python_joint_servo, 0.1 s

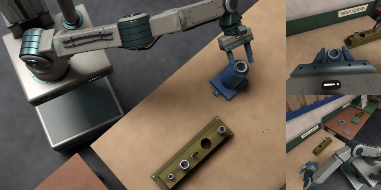R joints -58 57 37 66 90 -80 111, 392 636 222, 82 2 -57, 3 -100 1, 56. Torso joints 480. Camera 646 108 1478, -23 12 -97, 42 91 1
arm.servo_j([-1.016, 1.002, 0.650, 1.157, 1.566, -1.399, 1.943])
arm.gripper.move(0.056)
torso.move(0.480)

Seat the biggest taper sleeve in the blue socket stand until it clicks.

arm.servo_j([-1.003, 1.028, 0.671, 1.160, 1.536, -1.402, 1.960])
